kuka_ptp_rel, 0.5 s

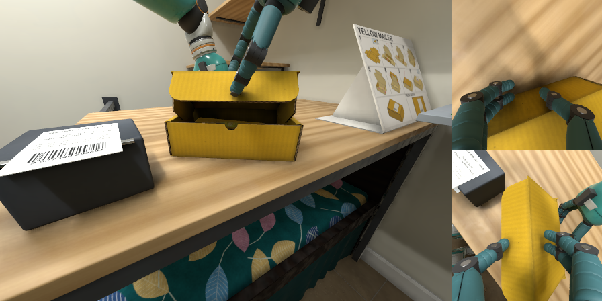R joints 94 55 -49 122 -102 82 -92, 467 -21 977, 30 39 -87, 95 -9 28, 55, tips 0 -37 145, 12 35 147, -12 35 146. L joints 119 33 -102 54 -49 69 -71, 613 4 880, -9 -30 -95, -29 -90 32, 40, tips 0 29 146, 12 -28 146, -12 -28 147. Torso joints 414. Base. Head 0 25. Camera 192 0 976, 91 0 -42, 0 -100 0

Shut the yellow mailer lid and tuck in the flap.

R: PTP_REL {A1 -3.06, A2 0.11, A3 -2.03, A4 -1.63, A5 -6.29, A6 -3.87, A7 -3.56}
R: GRIP(55.3)
R: SET_thumb({thumb_x 0.0, thumb_y 0.5, thumb_z 1.0})
L: GRIP(40.0)
